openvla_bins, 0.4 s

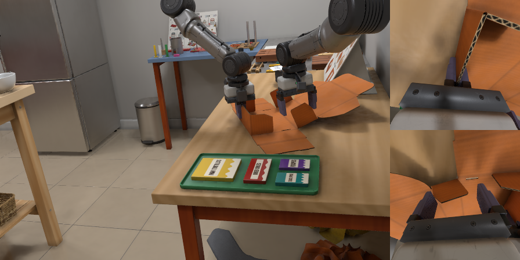R 320 -71 1213, 19 91 36, -97 23 -6, 85. L 160 -57 1344, 12 93 35, 99 -15 6, 3. Base. Camera 469, -12 -93 -35

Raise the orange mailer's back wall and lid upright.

95 124 122 126 124 140 227 128 128 128 128 128 128 1 128 128 128
